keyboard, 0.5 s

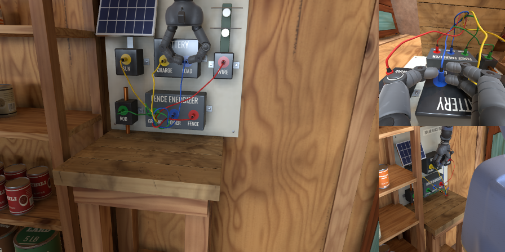R -11 46 841, 4 98 20, -99 1 14, 14, tips 0 -19 159, 15 18 160, -15 18 160. Camera 1093, 1 29 96, 100 -2 0

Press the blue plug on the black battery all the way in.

> s1 x8 index 0 -9 0 middle 0 -2 0
